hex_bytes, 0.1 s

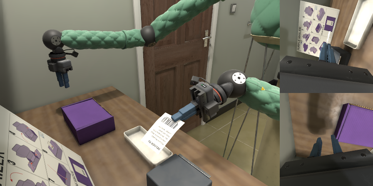R -383 296 786, -2 100 -1, 87 1 -50, 29. L 89 288 432, -88 33 -34, 28 94 20, 0. Base. Camera 451, -3 42 91, 100 6 0

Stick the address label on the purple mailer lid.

800800800800800800BD893D7DC89E7FB80680AFFF800800800
